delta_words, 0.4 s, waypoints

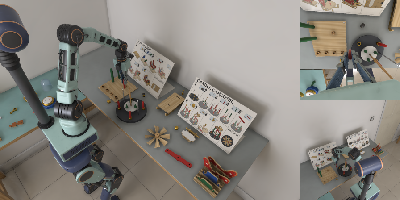R -175 966 1091, 0 100 0, 86 0 -51, 13. Base. Camera 1148, 0 73 69, 100 0 0

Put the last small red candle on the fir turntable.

R right 49 down 41 near 31 ccw 2 close 4
